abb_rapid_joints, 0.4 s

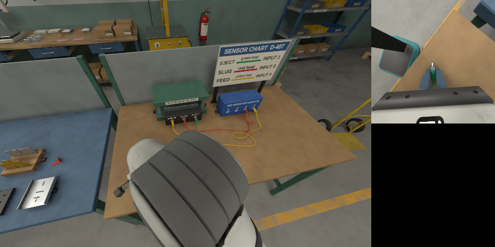R joints -106 36 112 25 37 -120, -130 449 14, -24 -11 -97, -43 90 0, 13. Torso joints 511. Base. Head 61 49. Camera -38 217 679, 32 57 -76, 87 -49 0
MoveAbsJ [-106.2,36.0,111.9,25.1,37.4,-120.3], vmax, fine, tool0;
g_MoveTo 13.3;
Set_torso [511.0];
Set_base [0.0,0.0,0.0];
Set_head [60.6,49.4];

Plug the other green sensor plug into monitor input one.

MoveAbsJ [-101.1,31.0,114.3,25.6,37.9,-113.8], vmax, fine, tool0;
g_MoveTo 0.0;
